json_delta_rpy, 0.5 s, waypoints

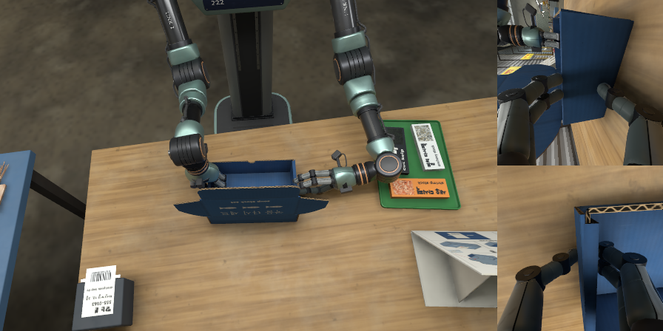R 575 -132 23, 1 9 -100, 4 100 9, 3, tips 0 -9 143, 12 11 144, -12 12 144. L 607 127 60, 7 -96 -26, -2 26 -96, 44, tips 0 31 145, 12 -30 146, -12 -30 146. Base. Camera 952 7 922, -44 -3 -90, 5 100 -5

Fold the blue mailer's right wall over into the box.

{"right": {"position": {"x": 0.8, "y": 0.7, "z": -5.6}, "rotation": {"roll": 0.0, "pitch": 0.3, "yaw": 0.0}, "grip": 0.00, "thumb": {"thumb_x": 0.0, "thumb_y": 3.3, "thumb_z": -1.7}, "index": {"index_x": 0.0, "index_y": -1.7, "index_z": -1.0}, "middle": {"middle_x": 0.0, "middle_y": -1.8, "middle_z": -0.9}}, "left": {"position": {"x": -0.6, "y": 18.9, "z": 18.4}, "rotation": {"roll": 0.7, "pitch": 1.2, "yaw": -1.0}, "grip": 0.44, "thumb": {"thumb_x": 0.0, "thumb_y": 12.7, "thumb_z": 0.1}, "index": {"index_x": 0.0, "index_y": -1.3, "index_z": -0.5}, "middle": {"middle_x": 0.0, "middle_y": -5.7, "middle_z": -0.1}}}
